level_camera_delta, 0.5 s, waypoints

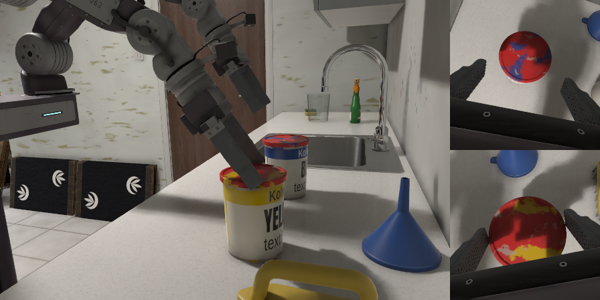R 41 158 556, 57 82 -7, -12 0 -99, 110. L 78 82 834, 50 86 -14, -26 0 -96, 110. Camera 301, -1 22 97, 100 4 0

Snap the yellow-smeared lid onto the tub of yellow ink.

R491490501500500500500 L500500500
